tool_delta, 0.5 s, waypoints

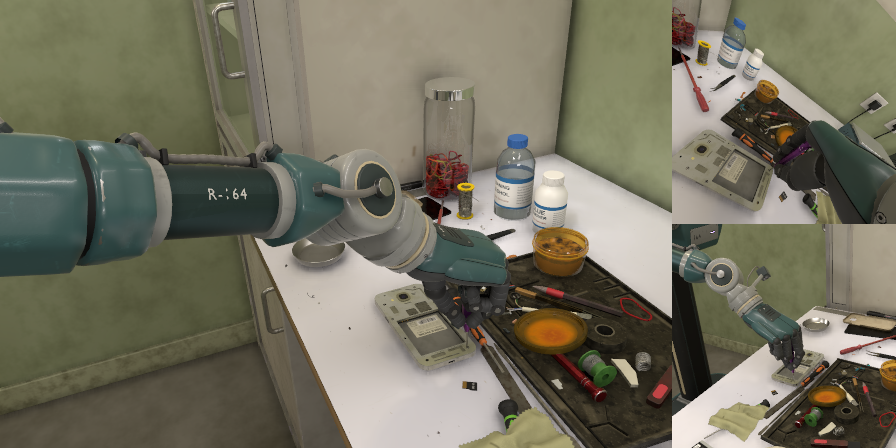R 105 390 482, 11 99 8, 94 -13 32, 0, tips 15 41 124, 24 56 126, 6 53 125, -10 41 62, -21 40 56. Camera 447, -4 49 87, 100 8 0

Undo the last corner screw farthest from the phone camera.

R495501503503506447501t500504499i499495498m500500500r500500500l500500500
